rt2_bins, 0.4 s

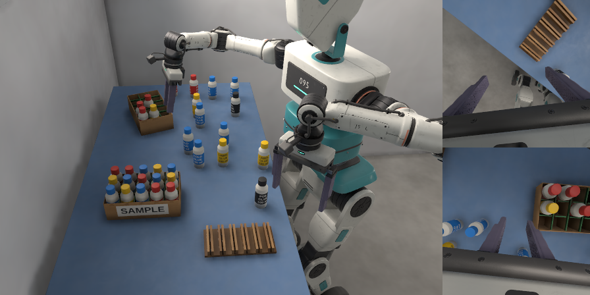R 485 -379 156, 17 -2 -99, -13 -99 0, 46. L 361 300 214, 0 0 -100, 42 -91 0, 128. Base. Camera 872 880 919, -35 -72 -60, -90 44 0

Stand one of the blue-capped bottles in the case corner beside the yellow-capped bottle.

0 117 200 127 130 143 129 164 128 128 128 128 128 128 0 128 128 128
